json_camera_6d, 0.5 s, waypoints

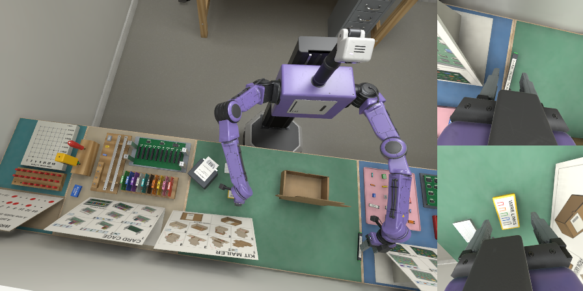R 102 253 1154, 1 28 96, -12 95 -28, 87. L 712 490 1064, -5 69 72, -99 -13 6, 47. Base. Camera 1243, -2 -29 -96
{"right": {"position": [0.102, 0.253, 1.154], "rotation": [0.993, 0.113, -0.046, -0.121, 0.953, -0.279], "gripper": 0.087}, "left": {"position": [0.712, 0.490, 1.064], "rotation": [-0.134, 0.708, -0.693, -0.990, -0.132, 0.057], "gripper": 0.047}, "base": [0.000, 0.000, 0.000]}

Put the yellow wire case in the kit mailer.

{"right": {"position": [0.101, 0.259, 1.202], "rotation": [0.992, 0.110, -0.054, -0.121, 0.951, -0.285], "gripper": 0.087}, "left": {"position": [0.709, 0.502, 1.113], "rotation": [-0.193, 0.687, -0.700, -0.977, -0.198, 0.075], "gripper": 0.047}, "base": [0.000, 0.000, 0.000]}
